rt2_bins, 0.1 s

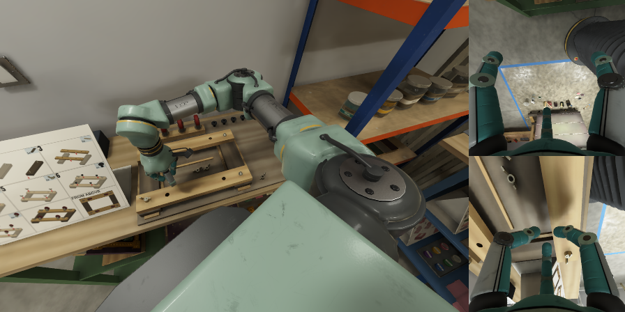R 448 -88 99, 1 0 -100, -43 90 0, 26, tips 0 -21 146, 18 11 147, -18 10 147. L 347 396 282, 0 0 -100, 0 -100 0, 142, tips 0 82 147, 71 -41 147, -71 -41 147. Base. Head -42 52. Camera 81 -49 599, 45 -42 -79, -68 -74 0

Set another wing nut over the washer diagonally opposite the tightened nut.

0 130 109 123 128 129 134 209 128 128 128 128 128 128 128 128 128 128 128 128 128 128 128 0 128 128 128 128 128 128 128 128 128 128 128 128 128 128
